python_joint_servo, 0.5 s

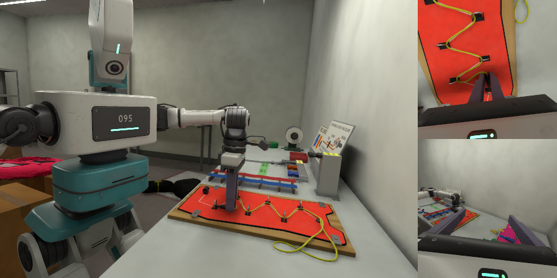R joints -1 61 74 111 -53 89 -14, 321 -396 1177, 71 69 -12, 69 -72 -3, 128. L joints 95 36 -90 103 -85 92 82, 447 139 831, 0 0 -100, 26 -97 0, 16. Torso joints 232. Base. Camera 730 -454 1131, -52 84 -16, 84 54 5
right.servo_j([-0.025, 1.070, 1.295, 1.944, -0.930, 1.560, -0.244])
right.gripper.move(0.128)
left.servo_j([1.656, 0.628, -1.575, 1.794, -1.490, 1.599, 1.426])
left.gripper.move(0.016)
torso.move(0.232)
base.move(0.000, 0.000, 0.000)

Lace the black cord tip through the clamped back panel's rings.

left.servo_j([1.657, 0.636, -1.572, 1.855, -1.487, 1.598, 1.480])
left.gripper.move(0.000)
